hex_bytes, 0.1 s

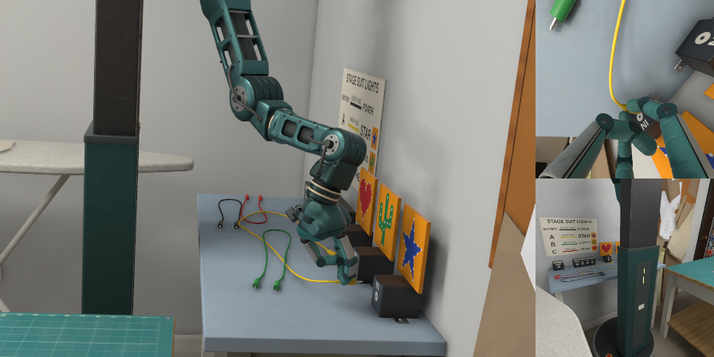R 166 437 1216, 36 93 4, 93 -36 10, 19, tips 0 29 104, 11 6 150, -10 6 149. Base. Camera 491, 2 21 98, 100 -7 0

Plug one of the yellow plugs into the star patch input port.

7F581D80C7FF8107F3F8D800800800800800800800800800800800800
